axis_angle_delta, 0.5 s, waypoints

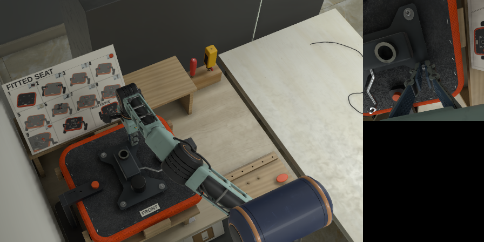R 620 206 271, 0 0 -100, 100 0 0, 10. Base. Camera -265 526 1865, 46 -27 -84, -47 -88 3

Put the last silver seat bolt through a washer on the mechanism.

position: -0.1 -0.1 0.0; rotation: -0.66 -0.75 0.07 0.1; gripper: 2.6
base: 0.0 0.0 0.0
